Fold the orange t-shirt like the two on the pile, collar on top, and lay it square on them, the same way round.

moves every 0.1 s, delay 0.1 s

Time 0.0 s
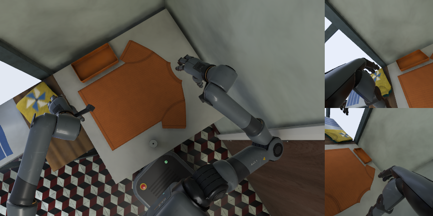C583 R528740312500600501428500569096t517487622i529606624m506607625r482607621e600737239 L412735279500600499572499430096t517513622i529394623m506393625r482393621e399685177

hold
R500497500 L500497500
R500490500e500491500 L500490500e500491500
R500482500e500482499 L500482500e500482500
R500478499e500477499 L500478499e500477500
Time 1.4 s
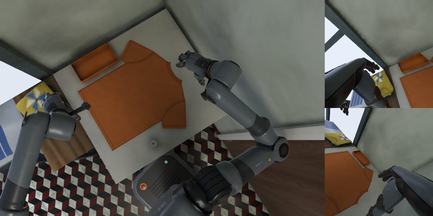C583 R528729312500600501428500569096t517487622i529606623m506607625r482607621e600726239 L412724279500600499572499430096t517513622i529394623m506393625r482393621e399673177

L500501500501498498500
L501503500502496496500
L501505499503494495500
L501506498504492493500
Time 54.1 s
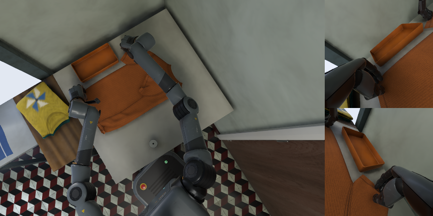C583 R458811367499600500412499548012t516532624i525561625m506561625r486560621e525766281 L399813306500600501546501411012t516467624i525439625m506439625r486438621e418754195

R504506499t500505500i499493500m500495500r501494500 L501505498t500495500i499506500m500505500r500505500
R504506499t501506500i499493500m500495500r501494500 L501505498t500494500i499506500m500505500r500505500
R504506499t501506500i499493499m500495500r501494500 L501505497t501494500i499506500m500505500r500505500
Rt500506500i499493498m500495500r501494499 Lt501493500i499507499m500506500r500505500
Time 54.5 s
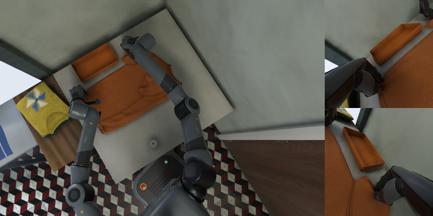C583 R459810366499600501412499548000t517537624i524554626m506555625r487553621e527767281 L400812306500600501546501411001t516462624i524445625m506445625r487444621e416755194

Rt500507500i500496499m500494500 Lt501493499i499508498m500506499r500505500
Rt500504499m500496499 Lt500495499i500504499m500504499r500505500
Rt502520493i499487495m500494497r500499500 Lt502480493i499512496m500506497r500504500
R502506500t505535483i498478490m500489494 Lt505466484i498521491m500510494
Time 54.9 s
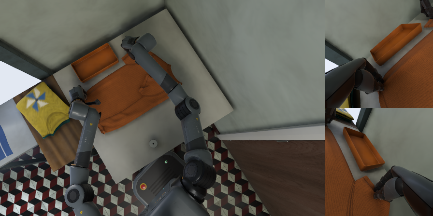C583 R459810366500600501412499548000t516538625i524552625m506552626r487548621e528767281 L400812305500600501547501411000t516461625i524446626m506447626r487451621e416755193

Rt507545475i498472486m500486492 Lt507455474i498527486m500514492
hold
R501505501 Lt508457475
Ri499481489
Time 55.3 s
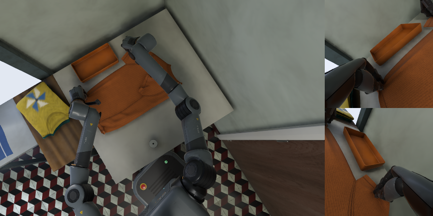C583 R459811366500600500412500548000t514542624i523543622m506553625r487547621e528767281 L400812305500600501547501411000t516459624i524449625m506447625r487452621e416755193

Li498525487
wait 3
R501500499500501500500 L500503499
R502494498500503500500 L500501499500500500500
R503489497501504501500 L501498498501500501500
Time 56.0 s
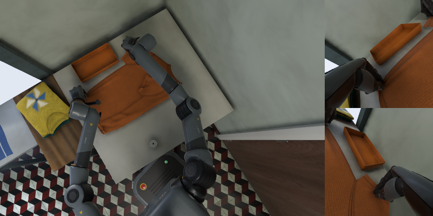C583 R460810365500600501413500549000t513543624i523544622m506554625r487547621e529768281 L400812305500600501546501411000t516459624i524449625m506447625r487452621e415755193

R503486495501504501500 L501496497502499501500
R504484493502504501500m500483492 L501494497502499502500
R505484493502505502500 L502494497502500502500
R506484491501505502500 L502493496503500501500
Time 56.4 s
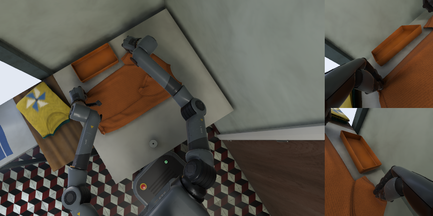C583 R461804363499600503416497555000t513543623i523543622m506555626r487547621e535770280 L401810304497600503547504412000t515459624i524452624m506446625r487452621e413755191

R506483490501505501500 L503493496503499501500
R507482489502505501500 L503493495503499502500
R508482487502506502500 L503493495503500502500
R508483486502506502500 L503493494503500502500
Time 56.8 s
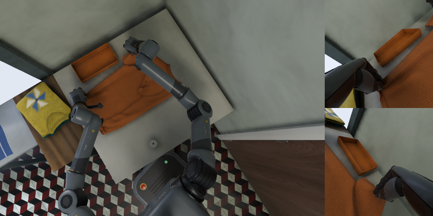C583 R464796359497600506421494561000t513543623i523543622m506555626r487547621e542772278 L402807302495600508548509413000t515459624i524452624m506446625r487452621e409756187

R508485486502506502500 L504494495503500502500
R506491491 L502497497
hold
hold
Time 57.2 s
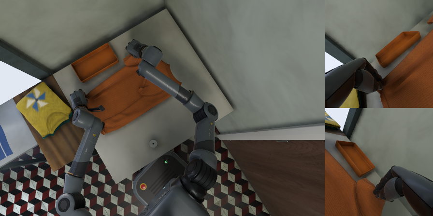C583 R467791354495599509426490566000t513543623i523543622m506555626r487547621e549775275 L403805301493599511548513413000t515459624i524452624m506446625r487452621e406757184

hold
hold
Rt510539477 L500499499
hold
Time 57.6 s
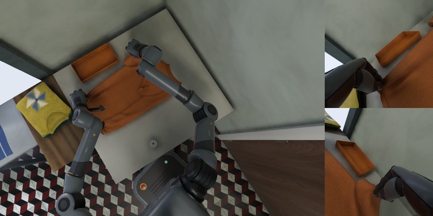C583 R467791354495600509426491566000t513544623i523543622m506556627r487547621e549774275 L403805301493599511548513413000t515459624i524452624m506446625r487452621e406757184

hold
hold
hold
hold
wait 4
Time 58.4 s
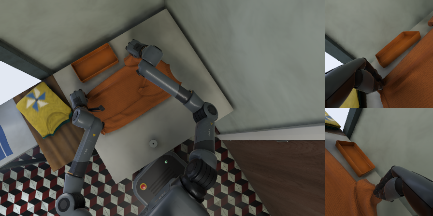C583 R467791354495600508426491566000t513544623i523543622m506556627r487547621e549774275 L403805301493599511548513413000t515459624i524452624m506446625r487452621e406757184

hold
hold
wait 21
R503494495500502501500 L500497498501499501500
R507489490501505501500 L501495496502499501500
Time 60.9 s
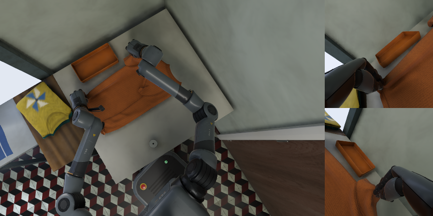C583 R467791354495600508426491566000t512544623i523543622m506557627r487547621e549774275 L403805301493599511548513413000t515459624i524452624m506446625r487452621e406757184

R511486487501506502500 L502494493503500501500
R512487486501506502500 L502493492503500502500
R512489485501507502500 L502495492503500502500
R512491483501507502500 L503496492503499501500
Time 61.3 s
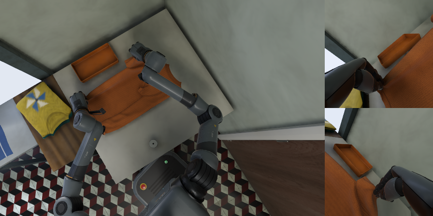C583 R472785348493599511432487573000t512544623i523543622m506557627r487547621e554776273 L403802298490598515548518414000t515459624i524452624m506446625r487452621e404758180

R513492482501507502500 L504496491503499501500
R513493482501507502500 L504496490503500502500
R512496482501507502500 L504498490503500502500e493502489
R511499483501506501500 L503500490503500501500e494502490
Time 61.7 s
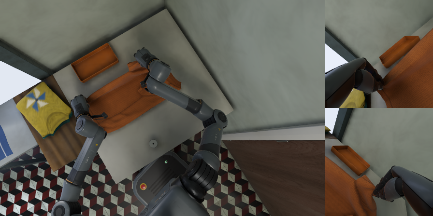C583 R477782340491599514441483579000t512544623i523543622m506557627r487547621e560779268 L405801294488597520548524415000t515459624i524452624m506446625r487452621e401760176

R510501484501506501500 L504501492503500501500e496503491
R510501486500505501500 L503501493502499501500
R506501492500503501500 L502501495501500501500
L501500498
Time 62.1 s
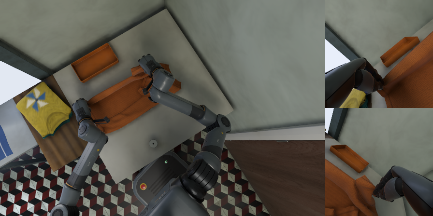C583 R481782334490598516448481583000t512544623i523543622m506557627r487547621e565783263 L406801291486596524548528417000t515459624i524452624m506446625r487452621e399761172

hold
hold
R500500499
hold
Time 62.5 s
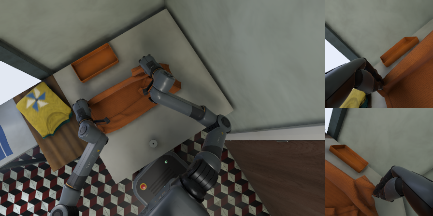C583 R481783334490598516449481584000t512544623i523543622m506557628r487547621e565783262 L406801291486596524547528416000t515459624i524452624m506446625r487452621e399761171

hold
hold
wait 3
R502501496500501500500 L501500498501500501500
R505503493501502501500 L502500496503500502500
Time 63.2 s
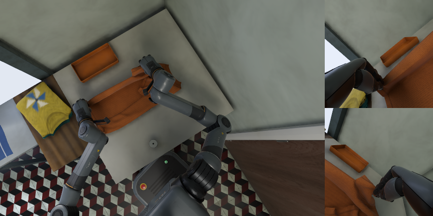C583 R481783334490598516449481584000t512544623i523543622m506557628r487547621e565783262 L406801291486596524547528417000t515459624i524452624m506446625r487452621e399761171

R506504491501503502500 L503500495504500503500
R506505490501503502500 L503500495504501503500
R506506490501503502500 L503501495504501503500
R507507489501503502500 L503502495504500504500
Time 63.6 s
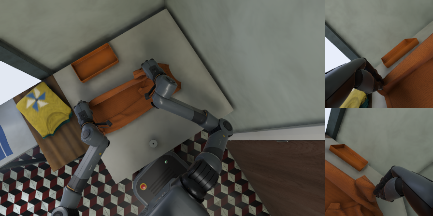C583 R484785330488598518453478585000t512544623i523543622m506557628r487547621e568786258 L407801289482594530546535418000t515459624i524452624m506446625r487452621e399763169

R507507489502504502500 L504501495505500504500
R507508488502504502500 L504502494505501504500
R506510488501504502500 L504502495505501504500
R505510489501504502500 L504503496506501504500
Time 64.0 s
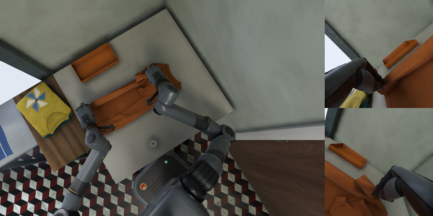C583 R487788325486597521459475587000t512544623i523543622m506557628r487547621e571789251 L409801287477590536543543421000t515459624i524452624m506446626r487452621e398766165

R505511489502504502500 L504503496506501504500
R505512489502504502500 L504503496505501504500
R505512490501505502500 L503503496506501504500
R505512491501505502500 L503504497506501504500
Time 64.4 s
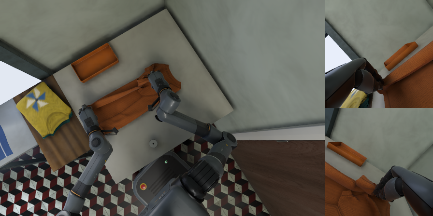C583 R489793320484596525465471589000t512544623i523543622m506557628r487547621e574792243 L410802286472585544539552424000t515459624i524452624m506446626r487452621e399770162

R503512492502504503500 L503505497505501504500
R503511493502504503500 L503504498505501504500
R503511493501504502500 L502504498505501504500e501504497
R502510494501503502500 L502504498505501503500
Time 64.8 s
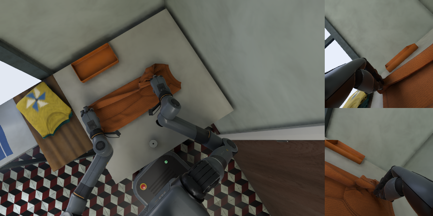C583 R490798317482594528472468591000t512544623i523542622m506557628r487547621e575795235 L412804285467579552534561428000t515458624i524452624m506446626r487452621e400774159

R501511495501503502500 L501504499505501503500
R501509496501503501500 L502504499504501503500
R501508497501503501500 L502503499503500503500
R501508497501502502500 L501502499503500502500
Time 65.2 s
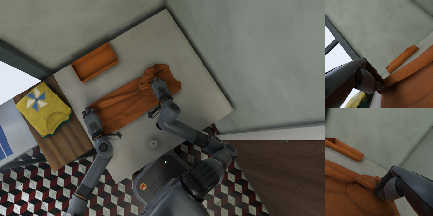C583 R491802315481593530477466591000t512545623i523542622m506557628r487547621e575797229 L412805284464574557530567432000t515458624i524452624m506446626r487452621e401775158

R500505498501501501500 L501501500502501501500
hold
hold
hold
hold
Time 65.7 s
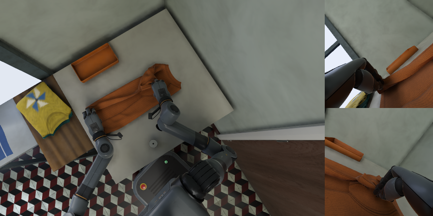C583 R491804315481593532479465591000t512545623i523542622m506557628r487547621e574798227 L412806284464572559529569433000t515458624i524452624m506446626r487452621e402776158

L500500499
hold
hold
hold
Lt508458476
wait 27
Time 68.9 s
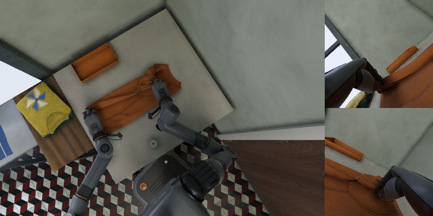C583 R491804315481593532479465591000t512545623i523542622m506557628r487547621e574798227 L412806284464572559529569433000t514457624i523453624m506445626r487452621e401776157

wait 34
Rt510535479i499485491m500482490r500502500 L499500500t509463479i498519490m500516492r500499500
Rt507517492i500500499m500494495r499510501 Lt506480490i500506496m500506495r499492501
R501500499t504489500i502521503m500510497r498520501 L499501501497500499500t503507499i501486502m500493498r498482502
Rt502476502i502527503m500516498r498521500 L499503501493500497500t503519500i502480501m500487499r498481500
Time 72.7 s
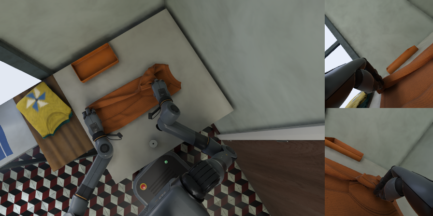C583 R491804315481593532479465591000t512545622i523544622m506559627r487550621e574798227 L412806284464572559529569433000t514457623i524452624m506443626r487450621e401776157

R503499499499498499500t502470501i502526502m500518498 L499503501490500494500t503522501i502480501m500488500
R503499498498496498500t502481500i501516500m500510499r499510499e510493506 L499504500487501492500t501515501i501488500m500493500
R504498499498495498500t502493500m500503500 L499503500485501491500t500505500i500496500
R504497499498494497500 L499504499484501491500e492480510
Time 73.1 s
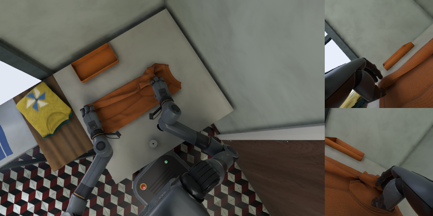C583 R492804314481594530476466591038t515519623i526572625m506576624r485572621e576797227 L412808284470582548533556424028t517476624i526431625m506431625r486432621e400773159

R503496500497493497500 L500503498484501491500t500499500e492479511
R503495500497493497500 L500502497485501491500
R503495501497493497500 L502501495485501490500
R503494502497493497500 L503499493484501490500
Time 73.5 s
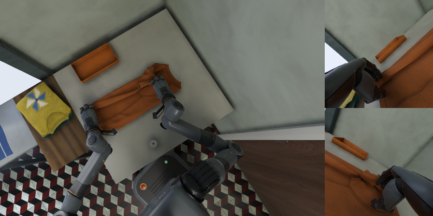C583 R493802314483595524465471589041t517518624i526575625m506576625r485575621e581793231 L412810283483595527538532413028t517476623i526431625m506431624r485431621e397766163

R502493503497492497500 L503497492484501490500
R502492504497492496500 L504496492484501490500
R502492505497492496500 L504497491484501490500e498481510
R502492506497492496500 L504498490485501490500
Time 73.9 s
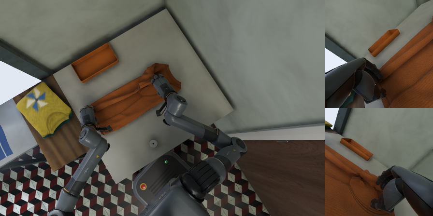C583 R494800314485597518454477586041t517518624i526575625m506576625r485575621e584788237 L414810279498600504539504408028t517475624i526431625m506431624r485431621e396758167

R501492507497492496500 L504497489486501491500
R500491508497492497500 L505497489486501491500
R500491510497492497500 L504497490488501492500
R500492510497492496500 L504497490490501494500
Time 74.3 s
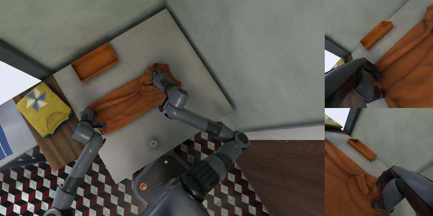C583 R495796317489599512442484580041t517518624i526575625m506576625r485575621e585783244 L416808273511598481536479409028t517475624i526431625m506431624r485431621e396753171

R499492510497493496500 L503496489492501495500
R499492511497493497500 L503495490494501496500
R498493512497493497500 L503493491497501497500
R498494512498493497500 L503489492499501499500
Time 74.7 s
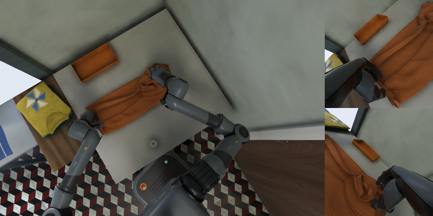C583 R494793322493600506432491573041t517518624i526575625m506576625r485575621e584778252 L418807268519593469532465412028t517475624i526431625m506431624r485431621e396751172

R497494511498493497500 L502486494501501501500
R497494511498494497500 L501483496503501502500
R497495511498495497500 L500482497505501503500
R497496510498495498500 L501482498507501504500
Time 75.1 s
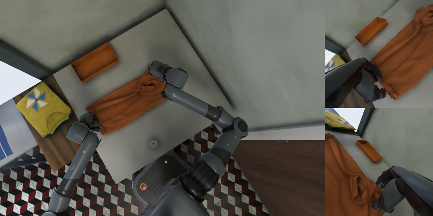C583 R494790327498600502425497566041t517518624i526575625m506576625r485575621e581773259 L419801265518594471531466411028t517475624i526431625m506431624r485431621e394749169

R498498506499497499500 L500489499e496494494
R500499502
R501500500500500500500
R500500500
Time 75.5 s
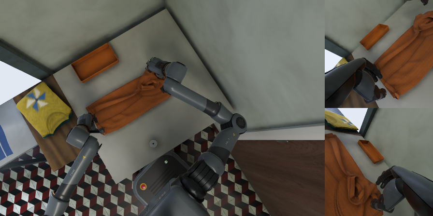C583 R493789329500600500422500562041t517518624i526575625m506576625r485575621e579771262 L419796265514596476531473409028t517475624i526431625m506431624r485431621e392747167

hold
Rt516506500i501511500m500504501r500501501 L500499500
Rt542527493i503532496m500520503r499511501
Rt551548477i505553483m500553494r497532499
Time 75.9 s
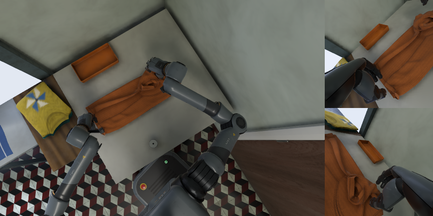C583 R493789329500600500422500562042t527521624i527582625m506578626r485576621e579771262 L419796265514596476531473409028t517475624i526431625m506431624r485431621e392747167

Rt535562461i505549478m500566479r495551489
Rt503559457i504533478m500550476r495549481
Rt485539472m500520487r497533480
Rt487517489i501507492m500508493r499513490
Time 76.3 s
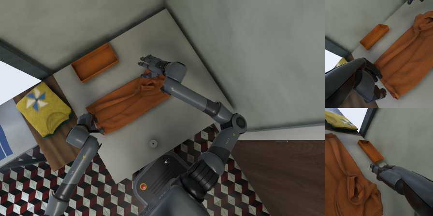C583 R493789329500600500422500562035t571592580i533638602m506647607r479632608e579771262 L419796265514596476531473409028t517475624i526431625m506431624r485431621e392747167

Rt496505497m500505495r499508492
Rt496503499 L501500501t500503500i500498500m500498500r500497500
R500502503500497501500 L504499504t500508500i501492500m500492500r499492500
R499505506501495502500 L508497507m500493500
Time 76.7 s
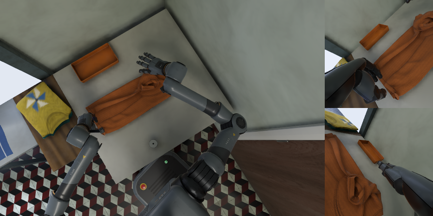C583 R493789329500600500422500562029t561602574i533643596m506653602r478644598e579771262 L419796266514596476531473409031t517477624i526430625m506429625r485429621e392747167

R499506508502493503500 L510496511500499500500
R499507508502492503500 L512496513
R498507509501492503500t501500500 L514496515500499500500
R497508509501491504500 L516495516499498500500
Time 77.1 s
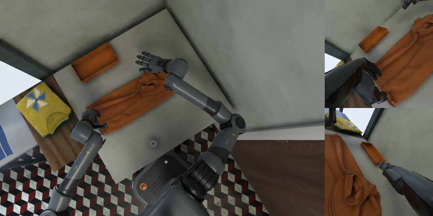C583 R492792333496600502415495553029t559603574i533643596m506653601r478644597e578772262 L424794270515596476532473409043t517483623i526423625m506423625r485423621e394746172

R496509510502490504500t499500500 L516496517
R496510511502489504500t497501500 L518497519500499500500
R495511511502489505500 L518497520500498501500
R494511511502488505500t499501500 L519498520
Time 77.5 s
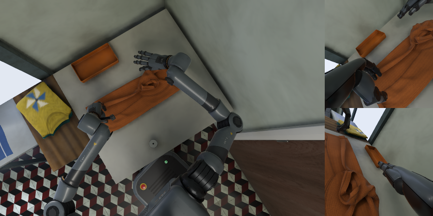C583 R490796338489599503408489539029t559603574i533643596m506653601r478644597e575773264 L432793278515596475534472410043t517483623i526423625m506423625r485423621e400745181

R494512511502488505500 L519499521499498500500
R494512512502488505500 L519500521e520494522
R494514512502487505500t498501500 L519501521500498500500e521494521
R493514511503487505500t496501500 L518502520500498500500
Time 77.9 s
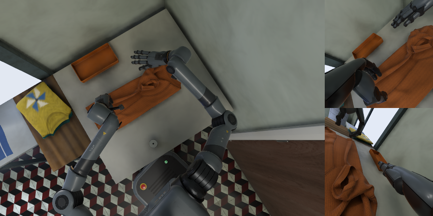C583 R487802343481598503404481520029t560603574i533643596m506653601r478644597e570775266 L440792288515595474537470412043t517483623i526423625m506423625r485423621e409744191

R492513511503487505500 L517504519500498500500
R492513511502487504500t501500500 L517505518500498501500
R491514510502487505500 L515507517500498501500
R491514510503487505500t502500500 L514508515500498500500
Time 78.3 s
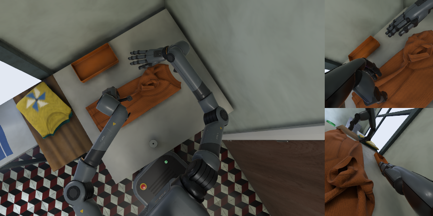C583 R484808348474596502404474500028t557603574i533643596m506653601r478644597e561775271 L448795296516595474540470413043t517483623i526423625m506423625r485423621e419743199

R492514509503488504500 L512509513499498500500
R492513508502488504500 L510509511e520495510
R492512508502488504500t497501500 L508509509500499500500e515492507
R493512507502490504500 L506510507500498500500e514492507
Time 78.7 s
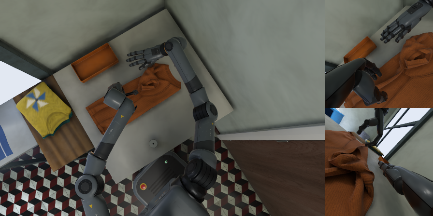C583 R480814352466594500408467480029t559603574i533643596m506653601r478644597e548773277 L453799301516595473542469415043t517483623i526423625m506423625r485423621e429742204

R495511504502494502500 L505510505e512496505
R497510501501497501500t501499500 L505509504500499500500e511500503
R499509499t501499500 L503509502500498500500e508499503
R500509499 L502509502e506499501
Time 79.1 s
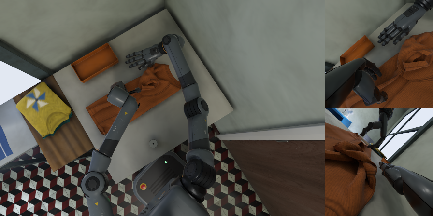C583 R478819353463593498411464472028t557603574i533643596m506653601r478644597e538768281 L455803303517595473544468416043t517483623i526423625m506423625r485423621e435740207

R500508499500500499500 L501507501e505500503
R500506499 L501506500e504499503
L500504500500499500500
hold
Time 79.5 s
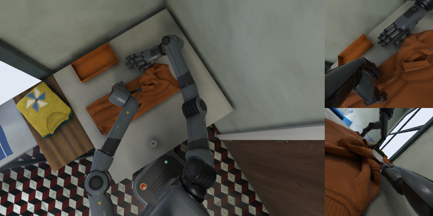C583 R478822353463593498411464472029t557603574i533643596m506653601r478644597e536768281 L455806304517595473545468417043t517483623i526423625m506423625r485423621e438740207

R500500500
hold
R500500499 L500500499
R502500496 L501501496
R504499494 L502502492499501501500e490495497
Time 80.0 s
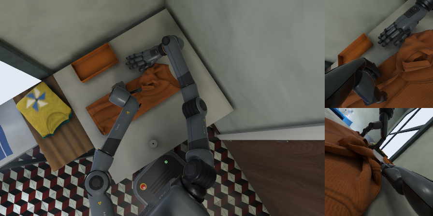C583 R478822353463593498411464472029t557603574i533643596m506653601r478644597e536768281 L456807304517595473545468417043t517483623i526423625m506423625r485423621e438740207

R505498492 L503502488e485489495
R506498490 L503501486
R507499488 L500500485
R508499486 L498500484
